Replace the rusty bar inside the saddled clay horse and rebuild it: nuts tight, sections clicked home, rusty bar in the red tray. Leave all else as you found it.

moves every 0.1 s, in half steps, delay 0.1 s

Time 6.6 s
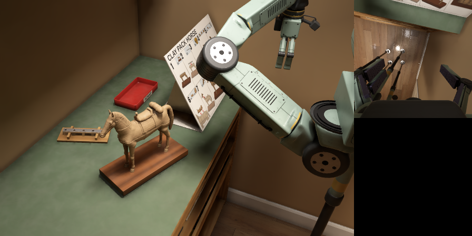C537 R586631514500600500523500597120e524604457

hold
R500502500
Re496494499
Re494488500
Re492484500
R500500500e492486500
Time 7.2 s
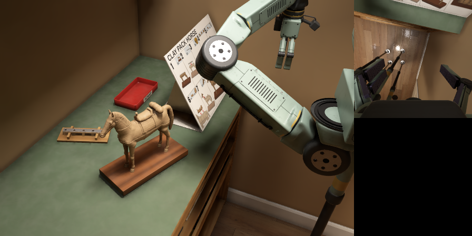C537 R586631514500600500523500597120e523602457

Re494486500
R500500500
hold
hold
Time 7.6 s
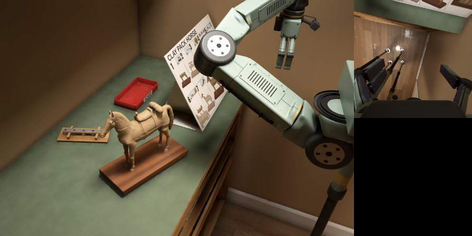C537 R586631514500600500523500597120e522600457

hold
hold
hold
B506500492
B519500476
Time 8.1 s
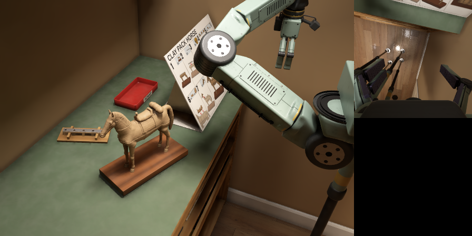C537 R586631514500600500523500597120e522600457

B532499460
B540498450
B539498451
B532499459
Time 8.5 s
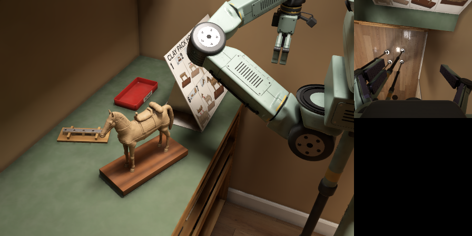C537 R586631524500600500533500594120e517600474

B518500477
hold
hold
hold
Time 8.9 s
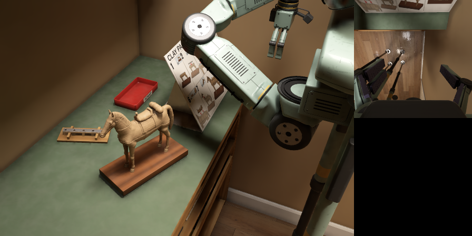C537 R586631531500600500541500591120e513600487

hold
hold
hold
R479500483500482500495
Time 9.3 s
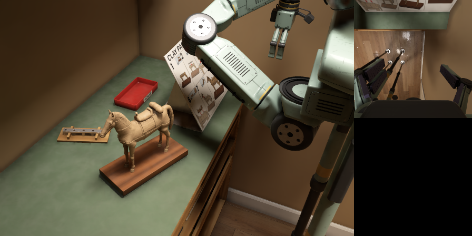C537 R587631531500600500540500591120e514600486

R455502466500466500491
R432502450500464500500
R416502440500468500492
R411502434498472501500
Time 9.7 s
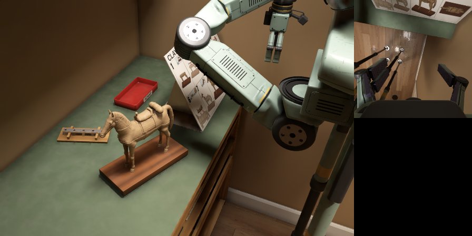C537 R578631524500600501522499598111e507600476

R409502435498476501497
R409502435498478501500e466508377
R408502433498480501500e479500366
R411500434498480501500e491498365
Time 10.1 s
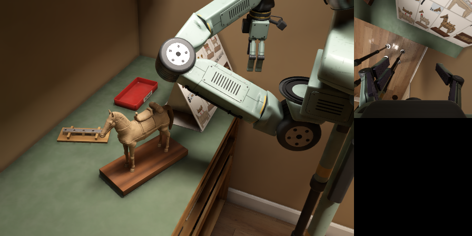C537 R558632510500600501502499600105e496604452

R411502434497480499495e503500366
R411502434498482501500e515498369
R408502433498482501496e526498373
R408500433498482501500e538492380
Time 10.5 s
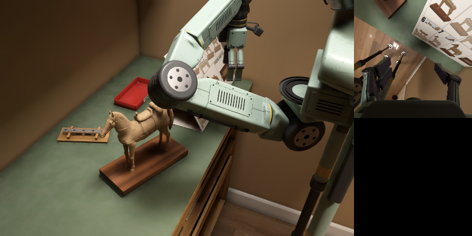C537 R538632496500600501488499599100e496604422

R409500435498482501497e543494391
R409502435498480501500e550492401
R409502435499480503497e549496412
R409502435499480503500e542504429
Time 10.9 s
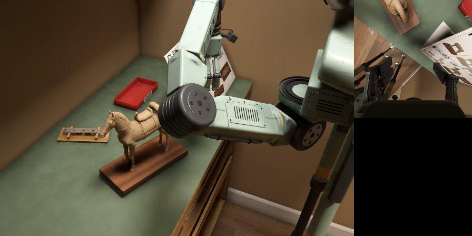C537 R518633481501600500474500596095e505604398

R408502433500480500497e548494438
R409502435500478500500e542494449
R408502433499476503496e529506462
R409504435499474503500
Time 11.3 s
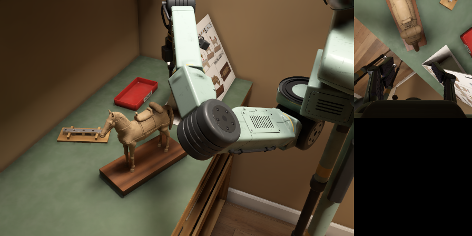C537 R498633467501600501459500591089e514604384

R411502438498470501494e521498479
R427500448498464501500e523484487
R451500466499464503500e514486493
R472502482499476503500
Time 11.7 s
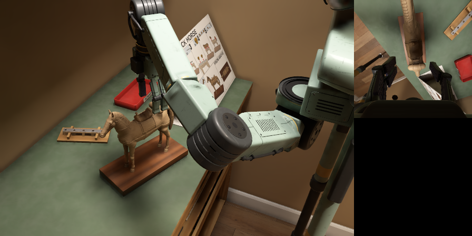C537 R480633454501600501439500579080e519604379

R491502495
R498500501
hold
hold
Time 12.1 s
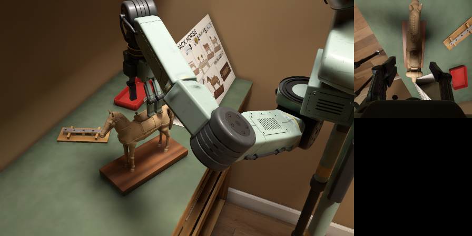C537 R476634451500600500431500573080e520603378

hold
R499520503500500500497
R497542504500500500493
R497554504500498500500
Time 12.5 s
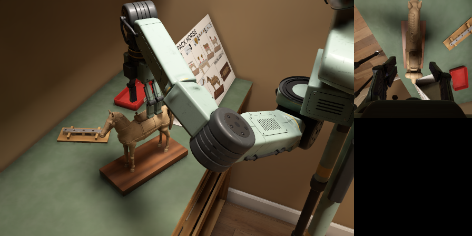C537 R476637452500600500431500573076e519604378

R498556501500498500497
R500548500
R500540500
R500528500
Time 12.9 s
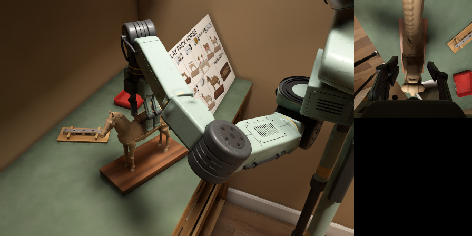C537 R475648452500600500431500572070e518609376

R500522500
hold
R500502500
R500500500500500500477
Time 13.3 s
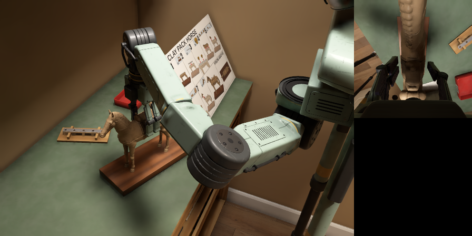C537 R475652452500600500431500572070e518612375

hold
hold
hold
hold
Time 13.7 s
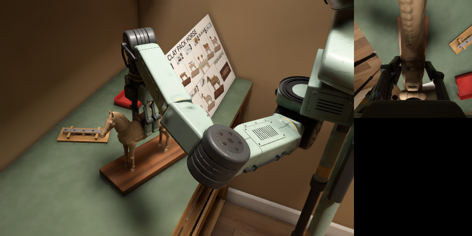C537 R476652452500600500431500572056e518612375

hold
hold
hold
hold
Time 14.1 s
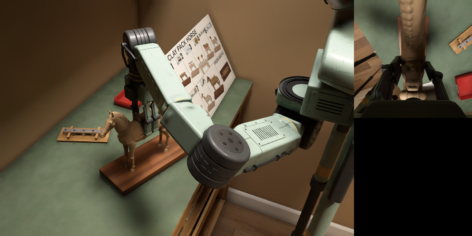C537 R476652452500600500431500572055e518612375

hold
R500494500
R500490500
R500484500
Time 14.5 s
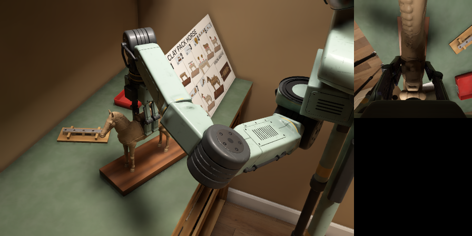C537 R476652452500600500431500572055e518612375

R500478500
R498472501
R498464501
R500460500
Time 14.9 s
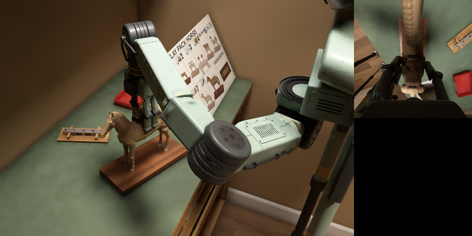C537 R475647452500600500431500572055e518610376

R502460499
R500476500
hold
hold
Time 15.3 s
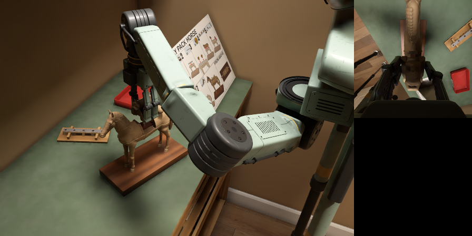C537 R475640452500600500431500572055e519606377

hold
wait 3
R501482497500510500500
R503464492500520500500
R506454484500526500500
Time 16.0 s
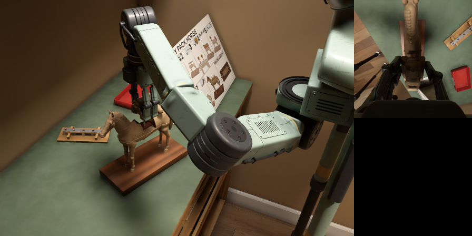C537 R475637452500600500435500576055e518606377

R510454473500534500500e523476493
R511464462500536500500e536472483
R515474453500536500500e536488474
R517494448500536500500e542496467
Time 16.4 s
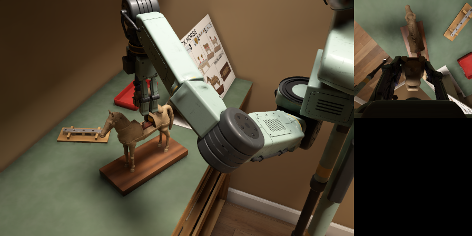C537 R477629445500600500455499589055e523602376

R519512442500538500500e543508464
R518532440499538498500e547516460
R516550441499536498500e551522458
R516570446500534500500e553526457
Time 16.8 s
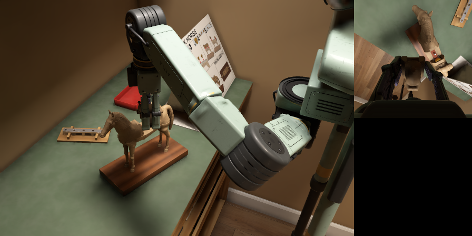C537 R481633432500600500483500599055e533604367

R516588450500534500500e552532460
R512594461500530500500e546528467
R510602469500528500500e541526474
R508604479500524500500e525538477
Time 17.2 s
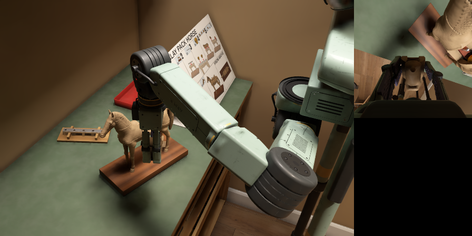C537 R484653422500600500507500600055e544610358

R506604484500520500500
R504604489500520500500
R504600494500518500500
R503584496499512503500
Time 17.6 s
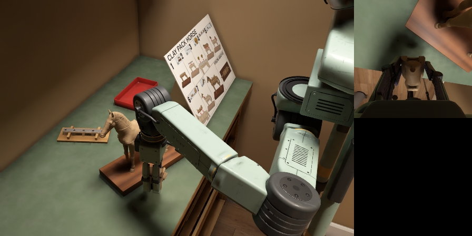C537 R485677419501600500524500597055e547621354

R499562498499506503500
R500540500
R500524500
R500512500
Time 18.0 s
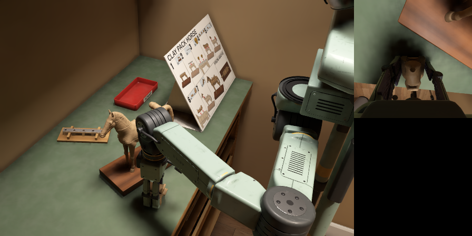C537 R485689419500600500528500596055e547629353

hold
hold
R500502500500500500517
hold
R500500500
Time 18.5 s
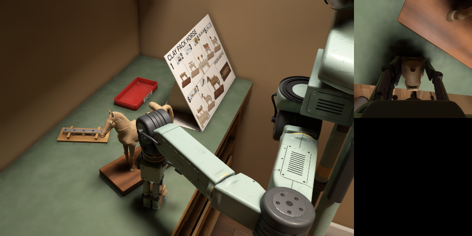C537 R485690419500600500528500596056e547630353

hold
hold
hold
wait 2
R500472500
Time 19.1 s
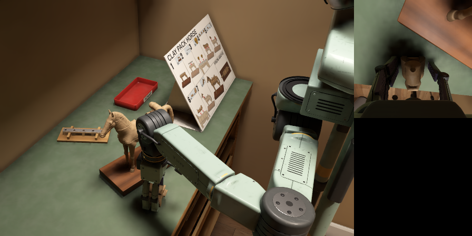C537 R485690419500600500528500596073e547630353

R500440500
R500412500500496500500
R499398503502490499500
R498392505501484497500
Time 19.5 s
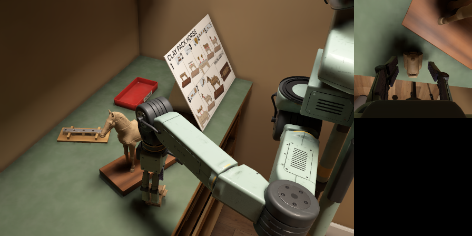C537 R485678419499600500527500596073e548624353

R495390509499480498500
R492390515500476500500e491432524
R491392522500472500503e489426532
R486400535499466498500e474434539
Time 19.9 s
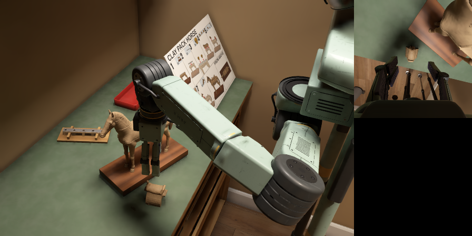C537 R484654421499600500512500599072e547611357

R479408550500460500504e449462542
R472430562500456500500e428488543
R467458571500450500500e425492547
R465488581500440500500e434482553
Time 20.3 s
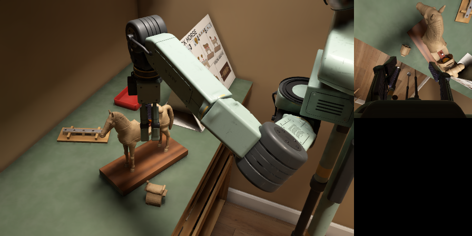C537 R480634431500600500483500599076e537601366

R464510583500434500504e434492553
R473518564500438500500e453498540
R484518536500448500500
R493510514501470502500
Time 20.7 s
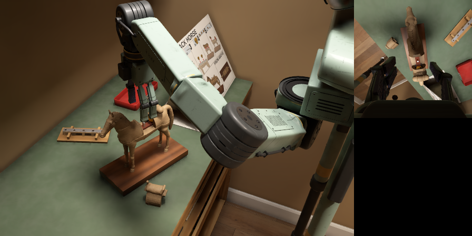C537 R474634447500600500441501581081e524599377

R497502504
hold
hold
R500500500500500500500
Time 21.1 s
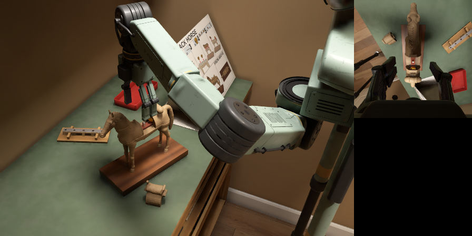C537 R473636449500600500431500572080e523598378

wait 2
R487514486500500500496
R471528472500500500491
R466540465
R468548469500500500491
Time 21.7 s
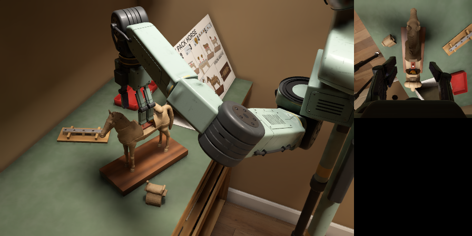C537 R470639446500600500431500572076e523600377

R478548477
R488544488500500500497
R496534495
R500524500
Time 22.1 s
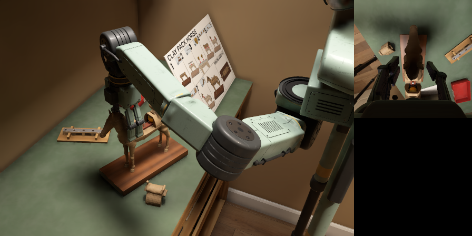C537 R464649441500600500431500572065e522606374

R500514500
hold
hold
R500498500500500500477
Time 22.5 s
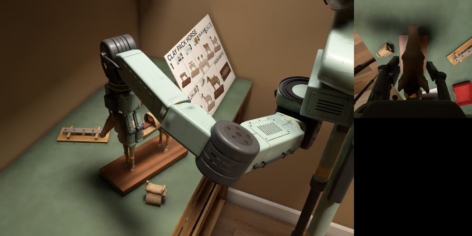C537 R464652441500600500430500572065e522608374

hold
hold
hold
hold
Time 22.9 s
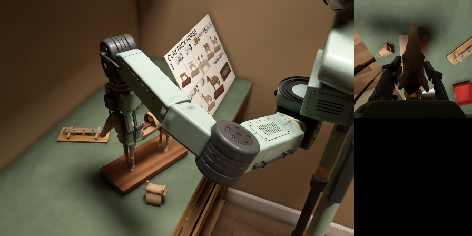C537 R464652441500600500430500572052e522608374

hold
hold
hold
hold
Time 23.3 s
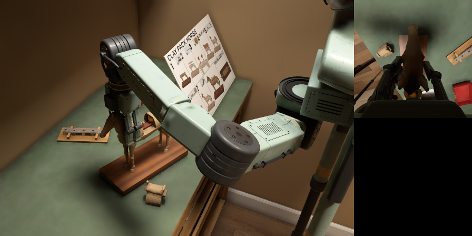C537 R464652441500600500431500572052e522608374

hold
R500494500
R500488500
R500478500
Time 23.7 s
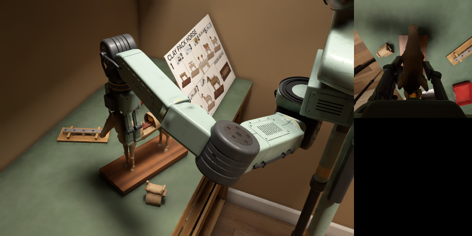C537 R464652441500600500431500572051e522608374

R502466499
R501462502
R500456500
R500468500
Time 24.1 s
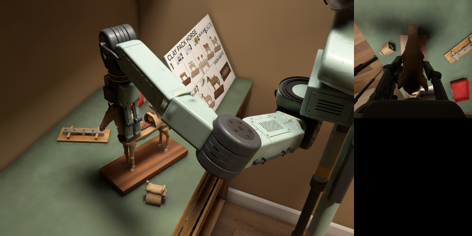C537 R464645441500600500430500572051e522605375

hold
hold
hold
hold
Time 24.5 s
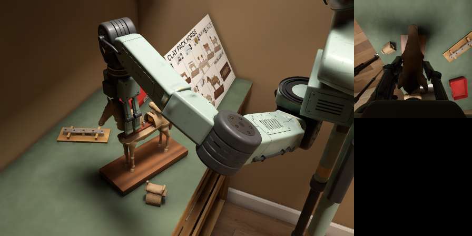C537 R464642441500600500430500572051e522603376

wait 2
R482492484
R460488466
R442496452
R434512445
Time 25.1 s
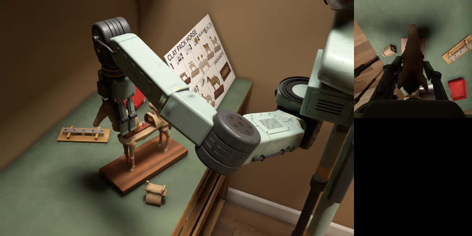C537 R460641438501600500430500572051e521604376

R437534446
R442556452499500503500
R453576461
R463588469
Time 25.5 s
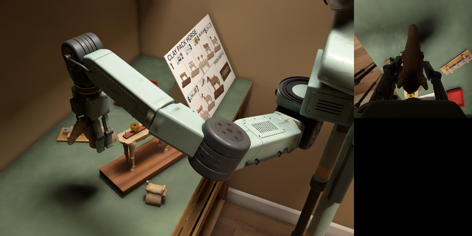C537 R446648426501600500430500572051e518609377

R475594479
R480600485
R487602491
R492596493
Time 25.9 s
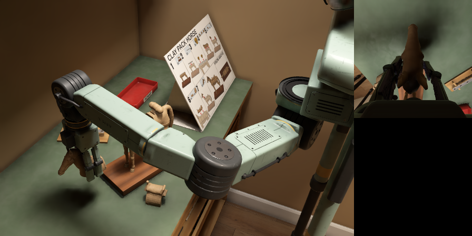C537 R439669421501600500431500572051e516620374

R496580495
R497560499
R500540500
R500524500
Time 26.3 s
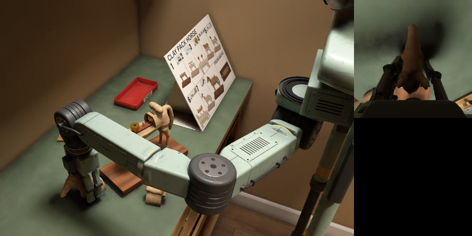C537 R438687420500600500431500572051e515629373

R500510500
hold
hold
R500502500500500500517
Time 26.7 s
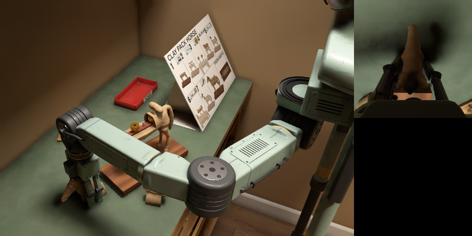C537 R438690420500600500431500572051e515630373

hold
hold
R500500500
hold
